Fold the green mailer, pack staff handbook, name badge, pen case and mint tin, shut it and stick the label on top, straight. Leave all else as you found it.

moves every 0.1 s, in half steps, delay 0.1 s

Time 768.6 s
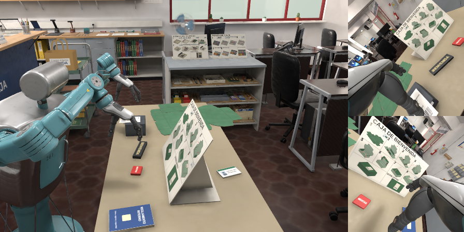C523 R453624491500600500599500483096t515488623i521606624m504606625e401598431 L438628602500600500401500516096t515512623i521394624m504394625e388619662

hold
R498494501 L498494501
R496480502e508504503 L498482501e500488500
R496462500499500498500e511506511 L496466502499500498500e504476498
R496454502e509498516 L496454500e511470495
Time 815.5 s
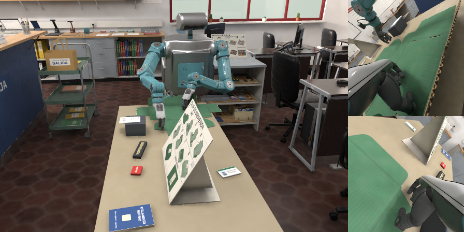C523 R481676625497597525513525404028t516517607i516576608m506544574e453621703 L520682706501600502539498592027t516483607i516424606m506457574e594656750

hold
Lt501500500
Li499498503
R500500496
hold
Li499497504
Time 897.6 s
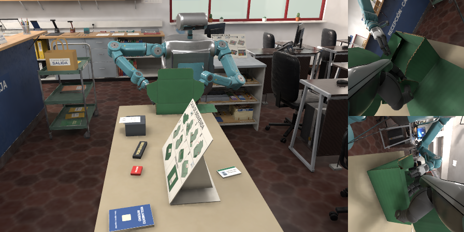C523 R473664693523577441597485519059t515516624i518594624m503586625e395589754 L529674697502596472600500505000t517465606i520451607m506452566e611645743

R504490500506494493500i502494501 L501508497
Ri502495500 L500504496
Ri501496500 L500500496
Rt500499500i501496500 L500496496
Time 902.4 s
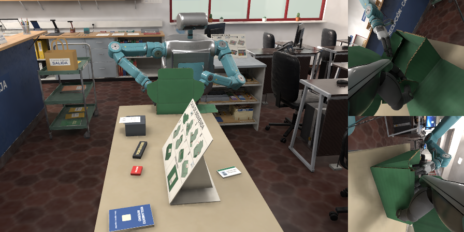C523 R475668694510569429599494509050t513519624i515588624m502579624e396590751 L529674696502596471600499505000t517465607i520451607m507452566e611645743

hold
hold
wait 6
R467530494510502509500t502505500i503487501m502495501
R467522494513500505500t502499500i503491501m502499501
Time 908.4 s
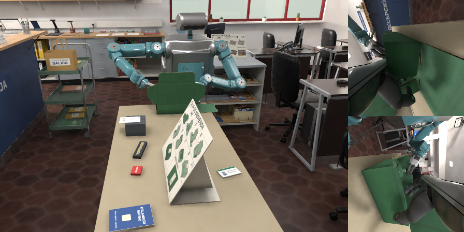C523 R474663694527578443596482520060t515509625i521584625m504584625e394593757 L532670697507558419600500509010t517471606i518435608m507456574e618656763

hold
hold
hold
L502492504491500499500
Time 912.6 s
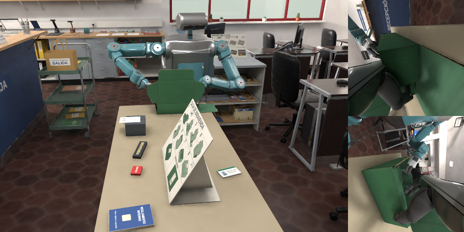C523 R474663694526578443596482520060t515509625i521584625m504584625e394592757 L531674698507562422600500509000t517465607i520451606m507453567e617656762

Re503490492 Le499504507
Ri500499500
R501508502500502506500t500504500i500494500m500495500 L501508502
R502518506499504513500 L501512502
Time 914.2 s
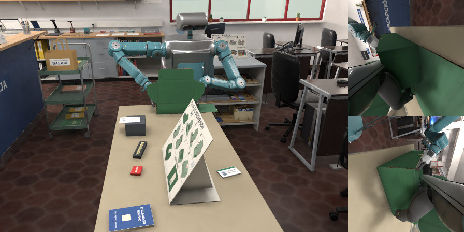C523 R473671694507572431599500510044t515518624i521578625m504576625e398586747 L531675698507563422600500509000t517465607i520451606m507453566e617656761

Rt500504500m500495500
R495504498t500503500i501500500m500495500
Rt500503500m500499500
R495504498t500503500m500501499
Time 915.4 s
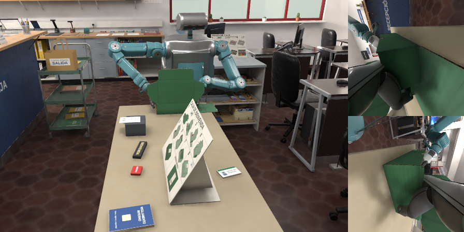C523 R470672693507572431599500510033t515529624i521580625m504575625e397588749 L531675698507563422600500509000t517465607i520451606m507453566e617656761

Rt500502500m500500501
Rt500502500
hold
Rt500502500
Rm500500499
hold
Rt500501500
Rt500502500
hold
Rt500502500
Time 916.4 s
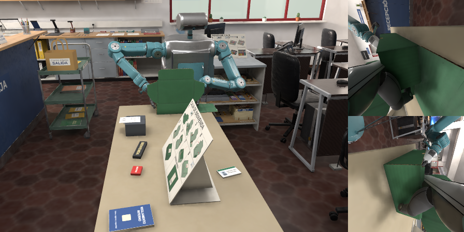C523 R470672693507572431599500510029t515534624i521580625m504576625e397589750 L531675698507563422600500509000t517465607i520451606m507453566e617656761

Rt500502500
hold
Rt500502500
hold
R499502498
Rt500502499i500497500m500499500
Rt501513495i500489499m500495499
Rt502524489i500481497m500491498
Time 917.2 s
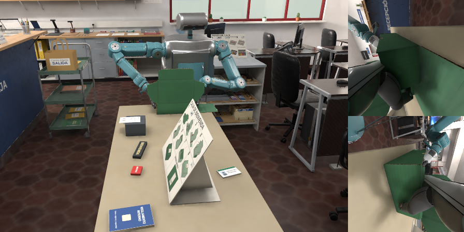C523 R470673693507572431599500510026t516537624i521580625m504576625e397589750 L531675698507563422600500509000t517465607i520451606m507453566e617656761

Rt503528486i500480496m500490497
Rt504527486
Rt504526486
Rt504528486i499486496m501493499
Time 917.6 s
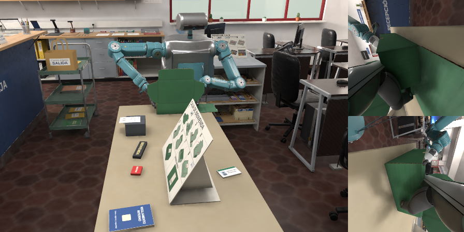C523 R469673692506572431600500509011t516543622i521569624m504568623e397588749 L531675698507563422600500509000t517465607i520451606m507453566e617656761

hold
Rt504528485i499485495m500492498
Ri499486496
hold
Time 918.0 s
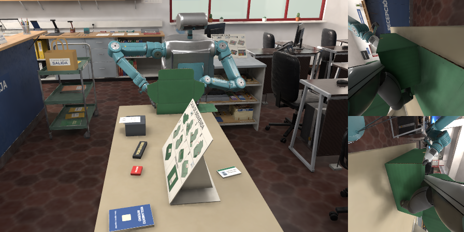C523 R469673692506573431600501509009t515544622i521568624m504567624e397588749 L531675698507563422600500509000t517465607i520451606m507453566e617656761

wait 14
R505506502t504522489i500489497m501494497
R505512502t503519492i500492498m501495498
R505518502t503517493i500494498m500496498
R504524500t503516494i500495499m500497499
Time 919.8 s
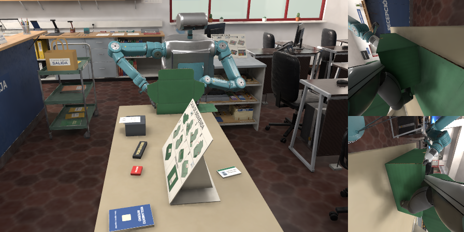C523 R469673693506572431600501509009t515543622i521568624m504567623e397588749 L531675698507563422600500509000t517465607i520451606m507453566e617656761

R504528500t503517493i500495499m500499500
R502532499t503517493
R500530500t504517493i500498500
R497528499493496499500t505517493
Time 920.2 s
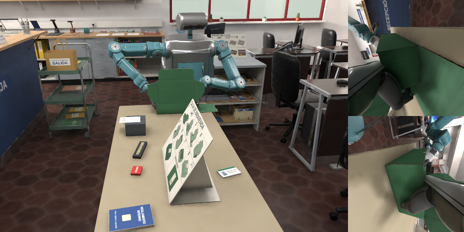C523 R470674693506574433600500508009t512540623i521564623m504565623e397589748 L531675698507563422600499509000t517465607i520452606m507453566e617655762

hold
Ri500500499
Rt506516494
Rm500501500
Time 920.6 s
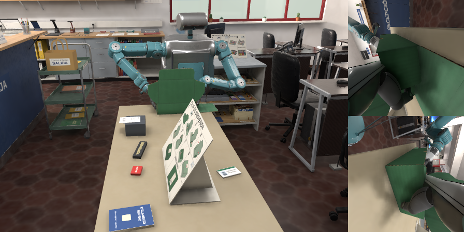C523 R470675693505575434600501508009t511541623i521564623m504565623e398589747 L531675699508563422600499509000t517465607i520452606m507453566e617656762

hold
R498528501t506513496i500501501m500501501
R498534501t506512496i500502501m500501501
R494536502t505511496i500503501m500501501
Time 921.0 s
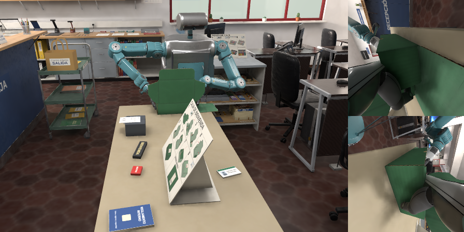C523 R471675692505575434600500508012t511539624i521565623m504566624e398589746 L531675699508563422600499509000t517465607i520452606m506453566e617656762

R498504494500500500500m500501500e500500500 L498504496500500500500e500504506
R496500495e496504510 L498504494
Rt505513496i500499500m500499500
Rt502512497
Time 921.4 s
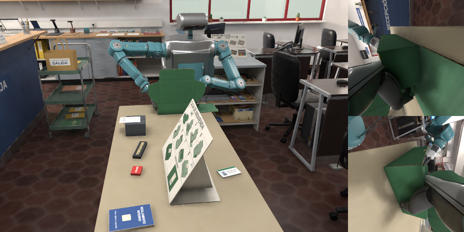C523 R471676691503578438600502507013t514539624i521568624m504568624e400585741 L532675698508563423600499510000t517465607i520452606m506452566e617656762

hold
Rt501513496
R503512501t501515494i500497499
R503532501t500516494
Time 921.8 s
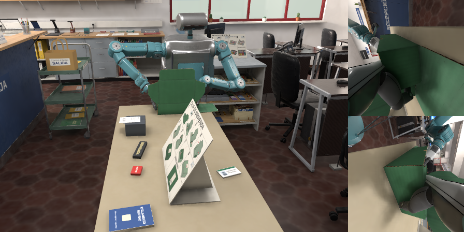C523 R471675692503577436600501507013t514539625i521567624m504567624e399587743 L531675698508563423600499510000t517465607i520452607m506453566e617656762

R501546502t502517494
R496544502m500499499
R502504495499498498500 L498502494502500499500
R500504496
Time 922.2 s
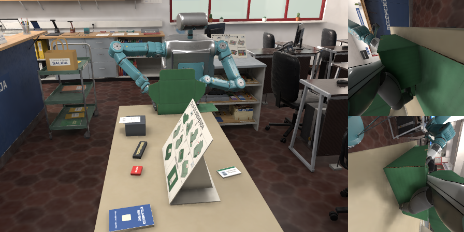C523 R472676692502578438600502505013t512537625i520565623m504566624e400587741 L532675699509563423599499510000t517465607i520452607m506452566e617656762

R505506496494498496500 L500502496
hold
hold
R501506502 L499506498
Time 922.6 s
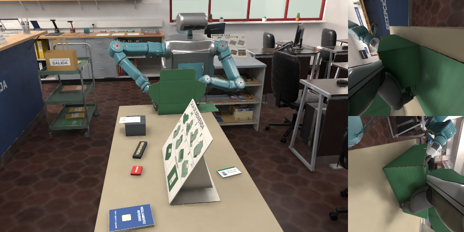C523 R472676691501578438600502504011t513539624i521565623m504566623e401586740 L532674698509563423599498510000t517465607i520452607m506452566e616656761

R501504502t505525489i500493498m500497499 L498510501
R499504503t506534482i500487496m500493498 L498512501
L498514501t504479486
R502504504t506534482i499488496m500493498
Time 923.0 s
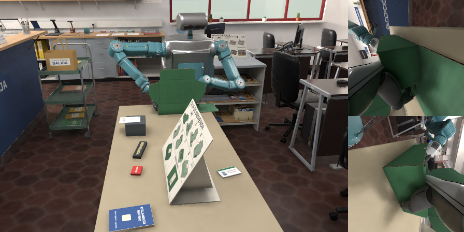C523 R471676690500578438600502503005t514542624i521561622m504563623e401586740 L532675698509563423599498510000t517465607i520452607m506452566e616656762

Rt506534482
hold
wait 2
R504510505486492493500t505530484i500492497m500496498
R504516505475492491500t505528486i500493498m500496499
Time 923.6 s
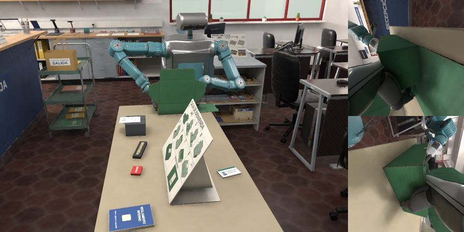C523 R471676691500578438600503503004t513543624i520560622m504562623e401585739 L532675698509563423599498510000t517465607i520452607m507452566e616656762

R500522506473494492500t505528487i500495499m500498500 L498512501
R497528508475494493500t504528487i500497499
R502504495499500498500t504526488 L500502494500500500500
R500502496
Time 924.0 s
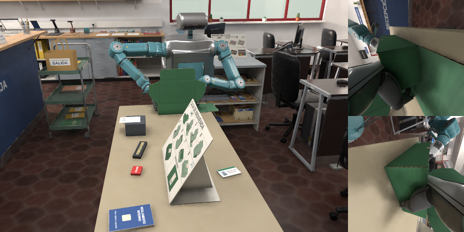C523 R472676690499575434600504503004t514541624i520560623m504561623e400588740 L532675699509563423599498510000t517465607i520452607m507452566e616656762

Ri500494498
Rm501496498
hold
Rt504527487i500492498m500495498 Li503513490
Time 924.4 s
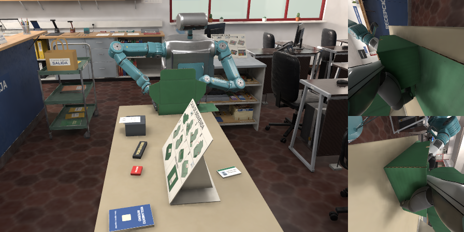C523 R471676689498576435600504501004t514543624i521562623m504563624e401587739 L532675698510563423599497511000t517465607i520452607m507452566e616656761

R502508504t505529485i500490497m500494498 L496502500
R502510504
L493502499
Rt505530484
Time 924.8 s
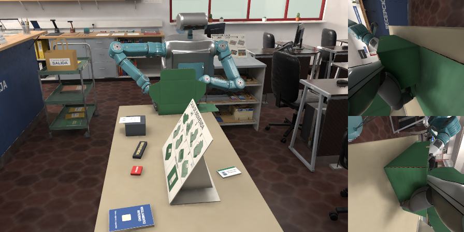C523 R472676689498575434600504501004t514543624i521561623m504563623e401588739 L532675698511563423599497511000t517465607i520452607m506452566e616656761

Lt504480487i503512491
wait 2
Lt503485492i502509494m500501499
Lt501496498i501503498m500501500
L495502498t500501500i500499500m500500501
Lt500502500m500500499
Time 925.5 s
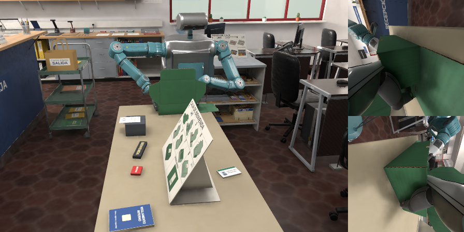C523 R472676689498576435600504501004t514543624i521561623m504563623e401588739 L531675698510563423599497511000t517466607i520452607m506452566e615656761

Lt500502500i499498501m500500499
Lt500502500i499497501
Lt500505500i499492501m500501501
L499502498500500500500t499510499i498485500m500503505
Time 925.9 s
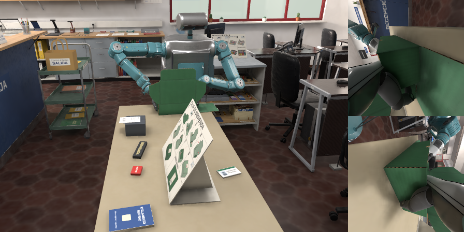C523 R472676689498576435600504501004t514543624i521561623m504563623e401588739 L531675698510563423599498511003t517469608i519450608m506452566e615656761

Lt499516499i498483499
Lt498516503i498482500m500503505
Lt498510504i498487500m500502504
Lt499504503
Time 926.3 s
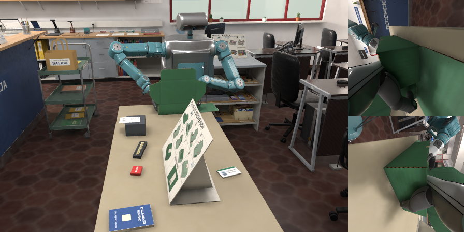C523 R472676689498576435600504501004t514543624i521561623m504563623e401588739 L531675698510563423599498511025t516484608i517431607m507455571e615656761

hold
hold
L497494499503500501500
L485466495511500506500
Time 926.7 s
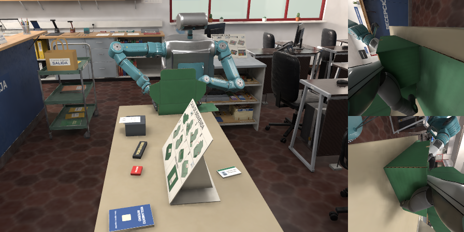C523 R472676689498576435600504501004t514543624i521561623m504563623e401588739 L531675698510563423599498511033t515488611i516424608m507456574e615656761

L476438495519502509500
L481426497524502510500t500499499
L500432504526502511500t500498498
L531456513526502511500
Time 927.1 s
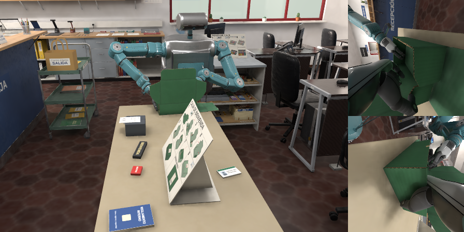C523 R472676689499576435600503502004t514543624i521561623m504563623e401588739 L527663698505574433600502510032t515487610i516424608m507456574e612653753

L560480518526502511500t500498497
L576494520526502511500t501497498
L578498521526502511500t501497498
L578502521526502511500
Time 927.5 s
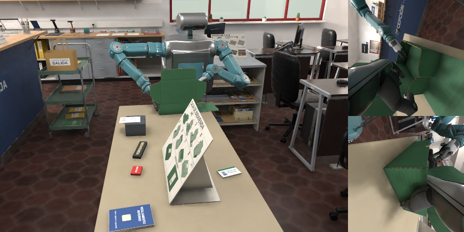C523 R472676689499576435600503502004t513543624i521561623m504563623e401588740 L539659703497585448599509509029t516484607i516424608m507456574e622648753

L576506520526502511500
L574516521526502511500
L571526520526502511500
L564538519526502511500
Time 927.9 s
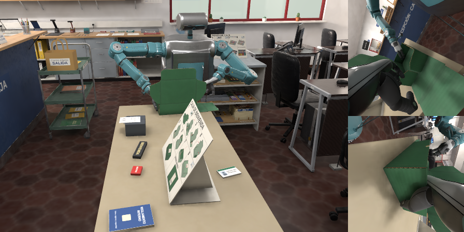C523 R472676689499576435600503502004t514543624i521561623m504563623e401588740 L555661708490593464598515510028t516483606i516424608m507456574e638641763

L555550516526502511500
L539564510528500510500
L525566503525500509500
L511542500516502506500
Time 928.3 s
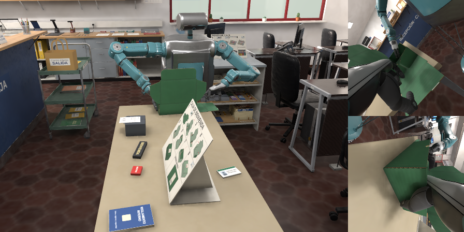C523 R472676689499576435600503502004t513543624i521561623m504563624e401588740 L565672712482597483597520512027t516483606i516424608m507456574e645638772

L502516499
L500502500
hold
hold
L499508503499498498500
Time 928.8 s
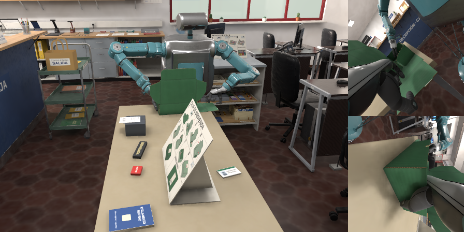C523 R472676689499576435600503502004t513543624i521561623m504564624e401588740 L566676712480597487597522512027t516483606i516424608m507456574e644639773

L499520507500496500500
L497528512500496500500
L497530514500496500500
L494524511500496500500
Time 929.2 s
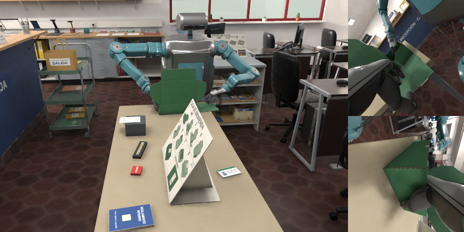C523 R472676689499576435600503502004t513543624i521561623m504563624e401588740 L566679714480597487597522514027t516483606i516424608m507456574e644640775

L491512504
L486502497
L485500495
L486492497
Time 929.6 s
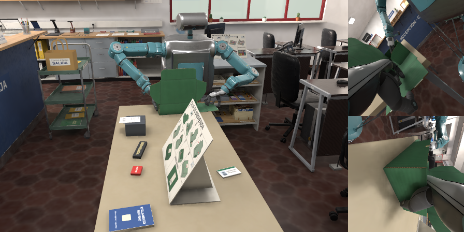C523 R472676689499576435600503502004t513543624i521561623m504563624e401588740 L564682715481597486596521516028t517483607i516424608m507456574e643642776

L486482497499500503500
L486472497498502505500t499498499
L483466496499502507500t498497499
L481462495500500506500t498496499
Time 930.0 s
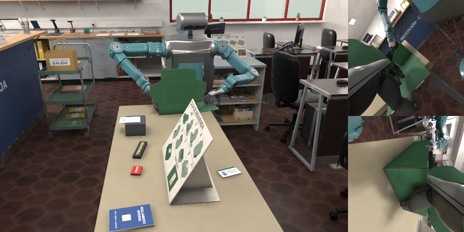C523 R472676689499575434600503502004t513543624i521561623m504563623e400588740 L563679715480597486596523515030t517486607i516424608m507456574e643641776

L476456495499500509500t498495498
L469452493498502510500
L465448493494502511500t498494498
L458446492493502509500
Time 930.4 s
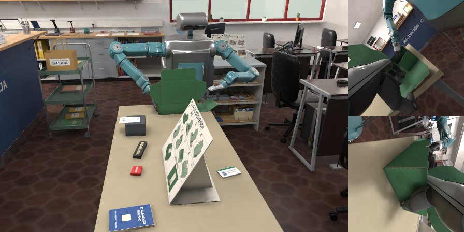C523 R472676689499575434600503502004t513543624i521561623m504563623e400588740 L560670714475596485595527515029t517484607i516424608m507456574e643640773

L453444492492502508500
L448446489492500506500
L441450488491500504500t499500500
L434456487492500501500t500501500
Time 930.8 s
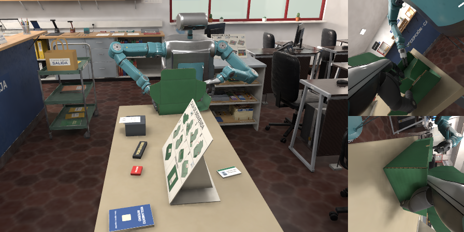C523 R472676689499576434600503502004t513543624i521561623m504563623e400588740 L551658713470593480594533512025t515480605i516424608m507456574e640641767

L429462486491502499500
L427470485491500499500t500501501
L425480486493500499500t500501501
L425490486496500500500t500502501
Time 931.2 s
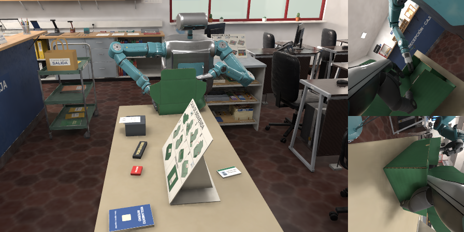C523 R472676689499576434600503502004t513543624i521561623m504563623e400588740 L536650710470592474594534510026t516481606i516424608m507456574e629643755

L427498485
L445500488498500501500
L474502494t500501500
hold
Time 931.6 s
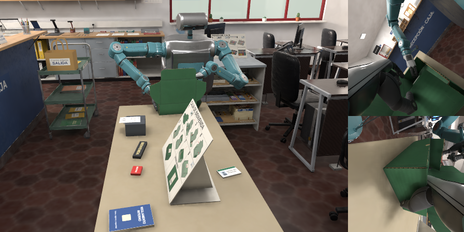C523 R472676689499576434600503502004t513543624i521561623m504563623e400588740 L522649707470591472594534509028t515483607i516424608m507456574e617645747

Lt501501500
hold
L509498501t501500500
L545482505
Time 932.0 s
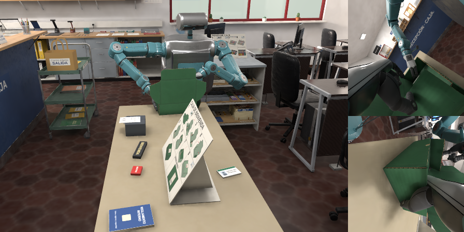C523 R472676689499576434600503502004t513543624i521561623m504563623e400588740 L521649707470591472594534509028t516483607i516424608m507456574e616645746

L583468511
L601468514
L605476517501500497500
L605488519504498490500
